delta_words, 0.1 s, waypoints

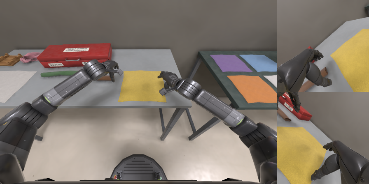R 149 463 443, -10 93 36, -24 -38 89, 96, tips 21 -12 123, 21 104 125, 4 107 126, -13 108 121, -28 102 103. L -150 435 512, 4 95 31, -13 31 -94, 82, tips 15 2 124, 21 -95 125, 4 -95 125, -13 -96 122, -28 -97 106. Base. Head 0 49. Camera 1396, 0 77 64, 100 0 0

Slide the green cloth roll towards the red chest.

R down 2 near 4 tipaway 0t494499500i500502499m500500500r500499500l500503499 L down 5 near 5 tipaway 0 open 3t500501500i500500500m500500500r500500500l500500500 B500499500
